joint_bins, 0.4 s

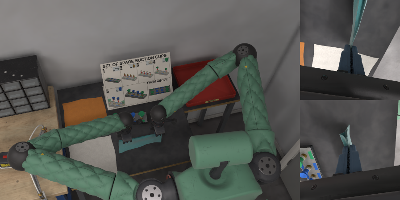R joints 105 16 -117 126 -92 64 16, 509 81 973, 1 0 -100, -100 0 -1, 2. L joints 104 62 -120 138 80 -74 -14, 509 257 974, 0 0 -100, -100 0 0, 2. Torso joints 735. Base. Camera -329 409 2602, 54 -18 -82, -26 -96 4

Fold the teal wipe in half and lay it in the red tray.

136 131 136 130 140 133 124 4 138 131 135 131 142 120 125 5 130 128 128 128
